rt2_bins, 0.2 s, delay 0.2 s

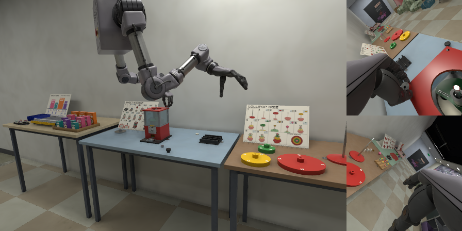R 480 -353 434, 5 -39 -92, 70 -64 31, 96, tips 15 -12 123, 26 105 124, 5 106 125, -16 106 122, -40 102 103. L 441 431 272, 1 2 -100, -48 88 1, 15, tips 16 -29 124, 21 -59 126, 5 -61 125, -12 -43 56, -28 -40 51. Base. Camera -170 -1156 524, 38 91 -20, 92 -39 -4

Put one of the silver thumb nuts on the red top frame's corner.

0 128 128 128 128 128 128 0 128 128 128 128 128 128 128 128 128 128 128 128 128 128 128 127 129 128 128 128 43 254 128 128 128 128 128 128 128 128 128 128 128 128 128 128 128 128 128 128
